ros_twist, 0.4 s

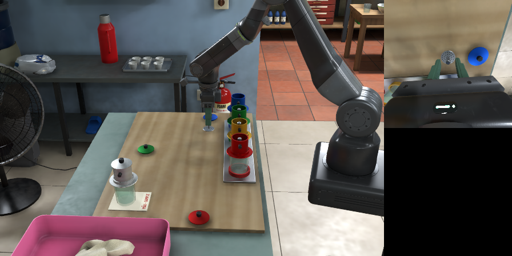R 556 -118 52, 0 0 -100, 25 -97 0, 36. Base. Camera 151 1195 748, 30 -83 -47, -95 -33 -2

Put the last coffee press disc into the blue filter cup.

twist: {linear: {x: 0.000, y: 0.000, z: -0.010}, angular: {x: 0.00, y: 0.00, z: 0.00}}
gripper: {position: 0.000}
cmd_vel: {linear: {x: 0.000, y: 0.000}, angular: {z: 0.000}}
